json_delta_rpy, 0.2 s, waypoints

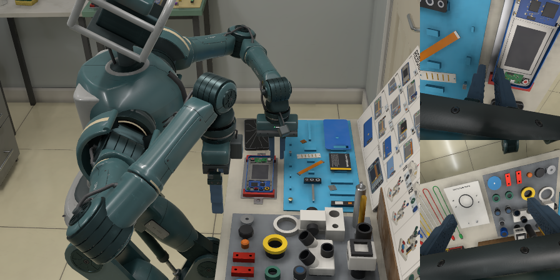R 270 -306 327, 0 0 -100, -1 100 0, 110. L 368 180 49, 0 -1 -100, -100 0 0, 15. Base. Camera 397 -1193 1061, -13 81 -57, 99 11 -6

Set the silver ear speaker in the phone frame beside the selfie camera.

{"right": {"position": {"x": 0.2, "y": 0.1, "z": 0.0}}, "left": {"position": {"x": 22.4, "y": 34.2, "z": -4.0}, "rotation": {"roll": 0.2, "pitch": 0.0, "yaw": 0.0}}, "base": {"forward": -0.2, "left": 0.2, "turn_left": 0.0}}
